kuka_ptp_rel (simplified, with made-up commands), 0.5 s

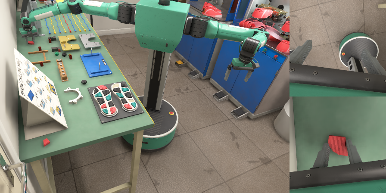R joints 106 98 -130 40 93 -68 70, 169 -1010 880, -15 -21 -97, -82 58 0, 37. L joints 104 103 -92 125 -86 101 -141, 346 525 1054, 0 0 -100, 29 -96 0, 110. Torso joints 646. Base. Camera 1475 225 1700, -76 -15 -63, -27 96 9

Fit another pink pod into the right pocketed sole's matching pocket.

R: PTP_REL {A1 -2.95, A2 4.46, A3 17.41, A4 8.25, A5 -12.85, A6 -9.67, A7 -0.47}
R: GRIP(25.5)
L: PTP_REL {A1 0.00, A2 0.05, A3 -0.01, A4 -0.01, A5 -0.01, A6 -0.01, A7 -0.05}
